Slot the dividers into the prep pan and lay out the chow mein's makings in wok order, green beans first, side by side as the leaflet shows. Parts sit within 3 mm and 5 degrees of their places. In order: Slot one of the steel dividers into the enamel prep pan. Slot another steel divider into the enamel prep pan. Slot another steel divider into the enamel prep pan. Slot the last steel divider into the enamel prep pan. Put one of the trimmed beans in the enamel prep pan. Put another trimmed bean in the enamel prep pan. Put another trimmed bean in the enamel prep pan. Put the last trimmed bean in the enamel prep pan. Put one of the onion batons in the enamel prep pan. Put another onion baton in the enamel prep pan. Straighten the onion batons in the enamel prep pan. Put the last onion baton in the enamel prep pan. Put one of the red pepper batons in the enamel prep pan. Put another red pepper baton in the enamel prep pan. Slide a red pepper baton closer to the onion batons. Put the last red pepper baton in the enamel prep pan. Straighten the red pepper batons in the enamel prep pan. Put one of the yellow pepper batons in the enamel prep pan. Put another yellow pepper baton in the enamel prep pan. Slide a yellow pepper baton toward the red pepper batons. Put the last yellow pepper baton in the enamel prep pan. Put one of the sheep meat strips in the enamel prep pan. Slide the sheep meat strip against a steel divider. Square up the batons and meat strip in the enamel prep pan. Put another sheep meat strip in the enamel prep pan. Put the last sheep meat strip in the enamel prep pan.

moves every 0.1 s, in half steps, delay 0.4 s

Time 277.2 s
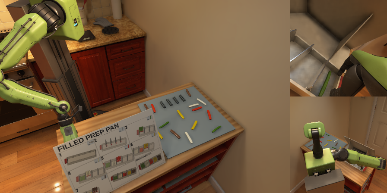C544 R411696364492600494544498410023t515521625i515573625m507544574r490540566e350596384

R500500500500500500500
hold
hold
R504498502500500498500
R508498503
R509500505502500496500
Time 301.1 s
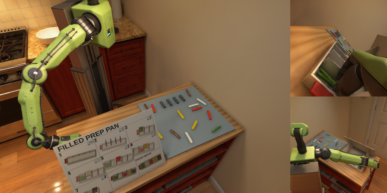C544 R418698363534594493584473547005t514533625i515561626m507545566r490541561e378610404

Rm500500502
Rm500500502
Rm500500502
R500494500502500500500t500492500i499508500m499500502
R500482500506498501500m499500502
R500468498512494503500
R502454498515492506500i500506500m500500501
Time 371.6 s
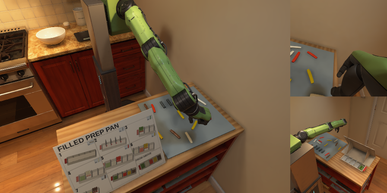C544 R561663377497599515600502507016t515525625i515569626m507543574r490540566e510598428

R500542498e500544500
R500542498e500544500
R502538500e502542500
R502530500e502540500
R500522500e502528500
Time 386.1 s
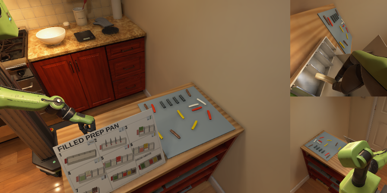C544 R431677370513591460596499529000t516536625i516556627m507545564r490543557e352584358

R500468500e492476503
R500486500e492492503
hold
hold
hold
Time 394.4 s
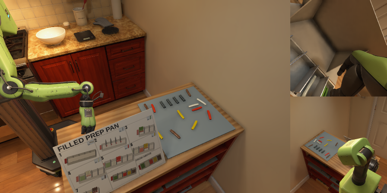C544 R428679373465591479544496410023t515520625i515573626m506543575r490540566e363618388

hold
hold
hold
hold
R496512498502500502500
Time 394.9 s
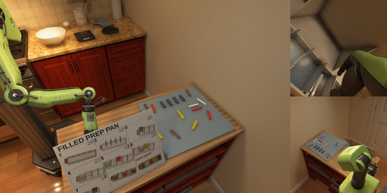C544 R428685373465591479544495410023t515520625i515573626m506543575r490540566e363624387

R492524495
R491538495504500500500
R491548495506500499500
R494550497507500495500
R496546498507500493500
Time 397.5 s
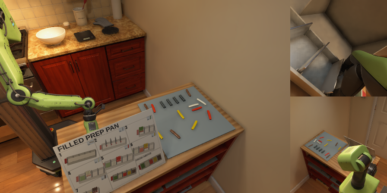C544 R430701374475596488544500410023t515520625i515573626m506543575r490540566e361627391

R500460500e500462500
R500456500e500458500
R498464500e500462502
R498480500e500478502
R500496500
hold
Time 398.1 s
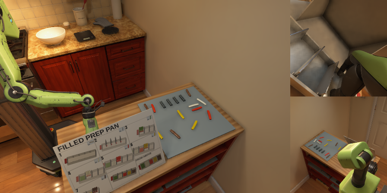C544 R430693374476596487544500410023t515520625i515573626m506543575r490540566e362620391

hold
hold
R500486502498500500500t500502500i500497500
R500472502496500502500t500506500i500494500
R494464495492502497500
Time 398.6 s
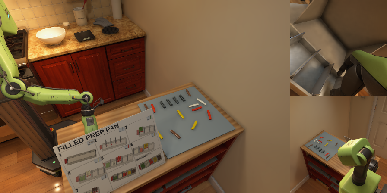C544 R430691374475596488544500410023t515520625i515573626m506543575r490540566e362617391

R487462489491502491500t499505500i499494500
R478476479494502481500t500501499i500497499
R471492473497504472500t500508498i501490498m500500499r500500499
R467502472502502468500t500502500i500499500m500501500r499500500
R468504476506500468500t500506499i500493499m500500499r500500499
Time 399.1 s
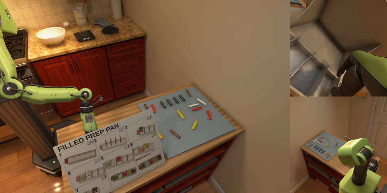C544 R429684373478596483543494410015t515526625i515568626m506543574r490540566e359615387

R466504482512500469500t501512497i502488496m500500497r500500497
R465504486515502472500t500499500i500502500m500500501r500500501
R465506488517502476500m500500501r500500501
R465506492518502480500i498510503
R470504497516502486500
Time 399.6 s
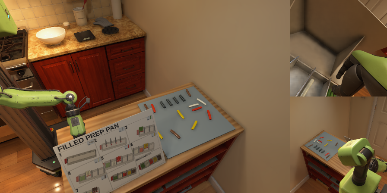C544 R421683366506599487539485409002t515533623i516558624m506543573r490540565e346606372

R476504499513502489500
R480504502511502493500t500499501
R486502502509502495500
R492502501
hold
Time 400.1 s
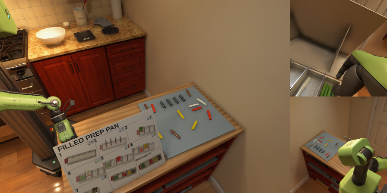C544 R414684364523597501535493407010t515529624i515565626m506543574r490540566e340595363

hold
hold
hold
B503500500
B509500500
B515500500
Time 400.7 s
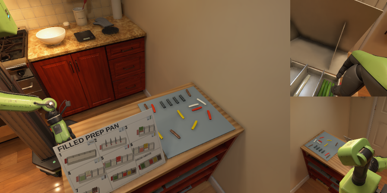C544 R412685365525597505534496406011t515528625i515565626m506543574r490540566e339593362

B521500500
B527500500
B533500500
B539500500
B544500500
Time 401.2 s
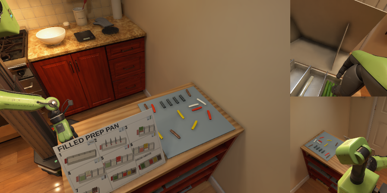C544 R417685367525597505534496406011t515528625i515565626m506543574r490540566e344593365

R502500502 B549500500
B554500500
B557500500
B561500500
B564500500
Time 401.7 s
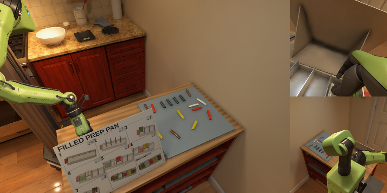C544 R437685377525597505534496406011t515528625i515565626m506543574r490540566e364593374

B567500500
B569500500
B571500500
B572500500
B572500500
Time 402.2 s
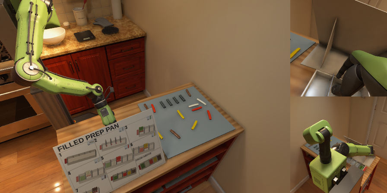C544 R468685392525597505534496406011t515528625i515565626m506543574r490540566e395593389

B572500500
B572500500
B571500500
B569500500
B567500500
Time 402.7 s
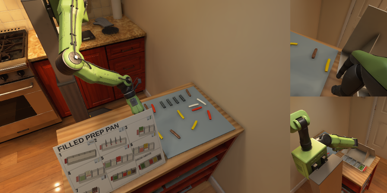C544 R500685407525597505534496406011t515528625i515565626m506543574r490540566e423593403

B565500500
B561500500
B558500500
B554500501
B549500500
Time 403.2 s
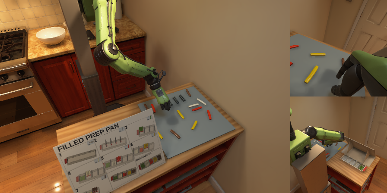C544 R538685425525597505534496406011t515528625i515565626m506543574r490540566e465593423

B544500500
B539500500
B533500500
B527500500
B522500500
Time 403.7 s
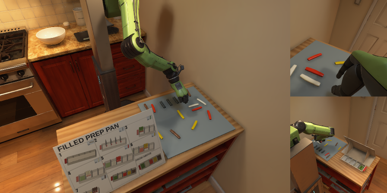C544 R564685438525597505534496406011t515528625i515565626m506543574r490540566e491593435

B516500500
B509500500
hold
hold
hold
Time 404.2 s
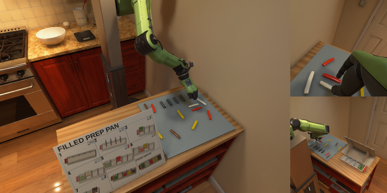C544 R577685444525597505534496406011t515528625i515565626m506543574r490540566e503593441

hold
hold
R498510496500502500500
R495522487502504502500
R490536483502504504500
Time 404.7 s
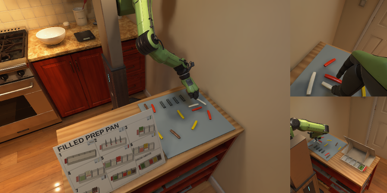C544 R577685444525597505534496406011t515528625i515565626m506543574r490540566e504593442

R488544481502506504500
R492548485501506506500
R495546491501502506500
R496536498502502504500
R496524500502502504500
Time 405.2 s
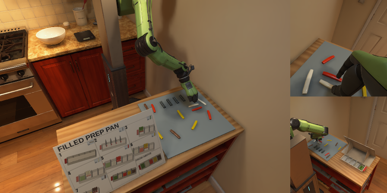C544 R575692441523597505531498405011t515528625i515565626m506543574r490540566e502599445

R500512500
hold
R500502498500500500500
hold
Rt499504500i500495500
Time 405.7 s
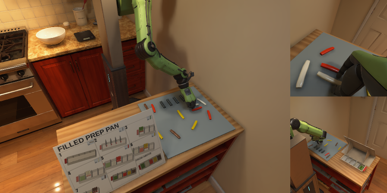C544 R574701440519598506529500404010t515529625i515565626m506543574r490540566e502606451

R503500494500496500500t499505500i500494500
R503500490500492500500i501493500
Rt500506500i501493500
Rt500506500i501494500
Ri501493499
Rt500504498i501495498
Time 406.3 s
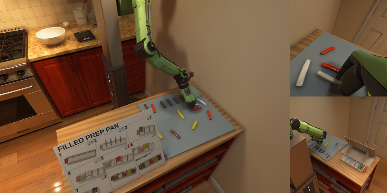C544 R574701439519598507532500405004t515532625i516559626m506543574r490540566e501605450

Rt500508497i501492497m500500498r500500498
Rt500509497i501492497m500500497r500500497
Rt500510497m500500497
Rm500500497r500500497
Rm500500497r500500497
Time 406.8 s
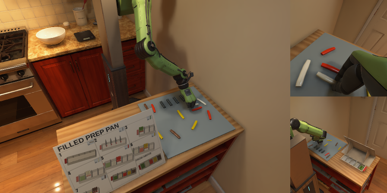C544 R574701439519598507533500406001t515533625i516555626m506543574r490540565e501605450

hold
Rm500500497r500500497
R500498496
R500486496498500500500m500500497r500501498
R500470496496498498500t501508498i501493498m500501498
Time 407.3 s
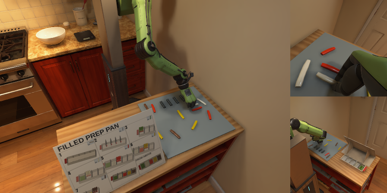C544 R574701439519598507533500406000t515534625i516555626m506544569r490540561e501605450

R500450498497498494500t502506499i501495499r500501500
R500436500497496492500m500500501
R502440502496486496500i501494498r500500502
R504454504496476502500m500499502
R506474505495470508500
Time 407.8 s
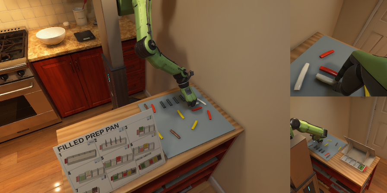C544 R574694438521598505533498406001t515535625i516556626m506544565r490541558e502599446

R508488503495466511500
R508494503495464511500
R506496503495466511500
R506498503495466511500
R506496503495464511500
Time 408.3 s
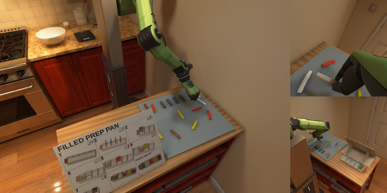C544 R576684439517598506554496416000t515534625i516556626m506544567r490541560e507584437

R506496503495466511500
R506496503495466509500
R506496503495466509500
R506496503495464509500
R506496503495464509500
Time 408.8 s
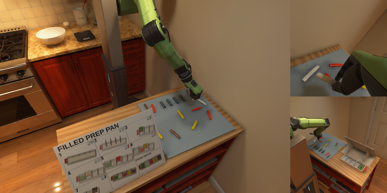C544 R577683439505600504579499439000t515534625i516556626m506543568r490541560e512578436

R504496504495466509500
R504494504495466508500
R504496504495464508500
R504496504495464508500
R504494504497464506500
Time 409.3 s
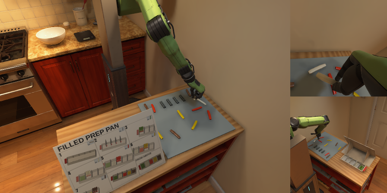C544 R578682440495600499595504468000t515534625i516556626m506543568r490541560e517572435

R504496504497464506500
R502496502497464506500
R502494504498464504500
R502494504500464502500
R502494504500466502500
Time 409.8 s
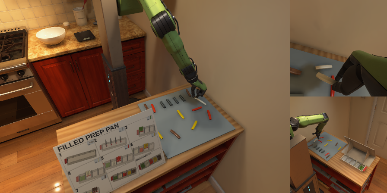C544 R579681441491599492600510502000t515534625i516556626m506543568r490541560e521569435

R502494504498470500500
R500496504500474500500
R500496504500478500500
R500498502500484498500
R500498502500490498500
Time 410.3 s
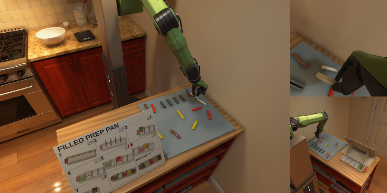C544 R579679442492599487593512534000t515534625i516556626m506543568r490541560e524567435

hold
hold
hold
B499500500
B494500500
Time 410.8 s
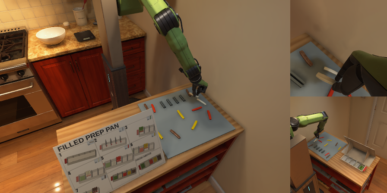C544 R579679442494599487588511546000t515534625i516556626m506543568r490541560e524567436

B487500500
B480500500
B474500500
B467500500
B461500501
B456500501
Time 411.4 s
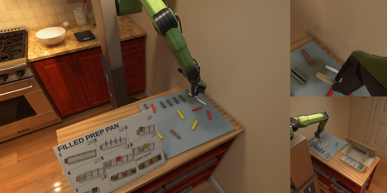C544 R575679440494599487588512546000t515534625i516556626m506543568r490541560e519566433

B451500501
B446500500
B442500500
B438500501
B435500501
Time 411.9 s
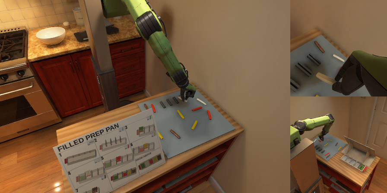C544 R555679431494599487588512546000t515534625i516556626m506543568r490541560e499566424

B432500501
B431500501
B429500501
B428500500
B428500500
